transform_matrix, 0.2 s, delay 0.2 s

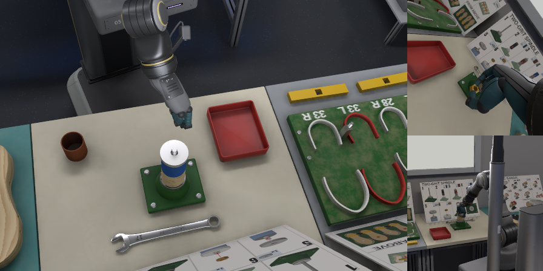R 563 -56 107, -1 -1 -100, 100 7 -1, 5, tips 14 27 90, 15 50 91, 5 37 53. Camera 941 -248 824, -39 27 -88, 43 90 9
matrix: -0.070 0.998 -0.007 0.563 0.998 0.070 -0.005 -0.056 -0.005 -0.007 -1.000 0.107; gripper: 0.005; thumb: 0.014 0.027 0.090; index: 0.015 0.050 0.091; middle: 0.005 0.037 0.053

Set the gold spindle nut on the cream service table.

matrix: -0.362 0.932 0.000 0.540 0.932 0.362 -0.002 -0.045 -0.001 0.000 -1.000 0.021; gripper: 0.000; thumb: 0.016 0.038 0.085; index: 0.017 0.038 0.085
